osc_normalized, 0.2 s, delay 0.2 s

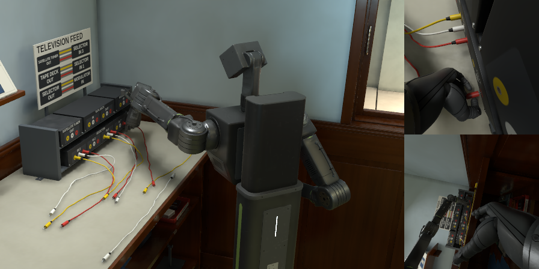R 245 -116 -5, 2 86 50, 98 8 -18, 81, tips 13 -11 103, 18 89 104, 4 90 105, -10 90 102, -23 87 86. L 731 220 46, 77 -3 -64, 57 -41 71, 10, tips 14 -23 91, 14 -56 92, 6 -36 61, -8 -33 53, -18 -33 48. Base. Camera -1473 975 892, 83 -43 -36, -45 -89 3

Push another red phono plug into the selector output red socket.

[0.000, 0.000, 0.000, 0.000, 0.000, 0.000, -1.00, 0.000, 0.000, 0.000, 0.000, 0.000, 0.000, 0.000, 0.000, 0.000, 0.000, 0.000, 0.000, 0.000, 0.000, 0.000, -0.024, -0.023, -0.008, 0.027, -0.028, -0.021, 0.75, 0.000, 0.000, 0.000, 0.000, 0.000, 0.000, 0.000, 0.000, 0.000, 0.000, 0.000, 0.000, 0.000, 0.000, 0.000, 0.000, 0.000, 0.000]
